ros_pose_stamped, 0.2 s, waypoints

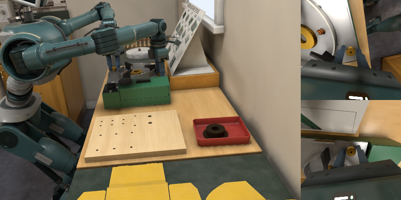R 550 -85 79, -1 -1 -100, 23 -97 1, 35. L 346 72 79, -1 0 -100, -83 55 1, 35. Base. Camera 407 -1280 506, 7 91 -41, 99 -11 -8
right_pose: {position: {x: 0.5503, y: -0.0845, z: 0.0795}, orientation: {x: 0.993, y: 0.114, z: -0.004, w: 0.003}}
right_gripper: {position: 0.0349}
left_pose: {position: {x: 0.3465, y: 0.0715, z: 0.0794}, orientation: {x: 0.472, y: -0.881, z: -0.005, w: 0.004}}
left_gripper: {position: 0.0349}
base: {forward: 0.0000, left: 0.0000, turn_left: 0.000}

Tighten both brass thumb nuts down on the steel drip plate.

right_pose: {position: {x: 0.5509, y: -0.0856, z: 0.0798}, orientation: {x: 0.930, y: 0.367, z: -0.003, w: -0.001}}
left_pose: {position: {x: 0.3462, y: 0.0724, z: 0.0792}, orientation: {x: 0.684, y: -0.729, z: -0.005, w: 0.000}}
base: {forward: 0.0001, left: 0.0000, turn_left: 0.000}
